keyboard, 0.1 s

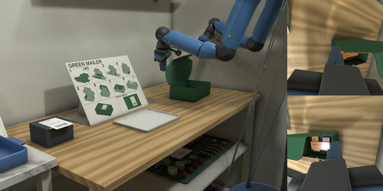R 356 198 1935, -46 88 -12, 41 33 85, 0. L 106 240 1611, 5 85 53, 59 -45 67, 0. Base. Camera 1255, 0 24 97, 100 0 0

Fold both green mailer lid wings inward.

R> a7 f14 w10 l1
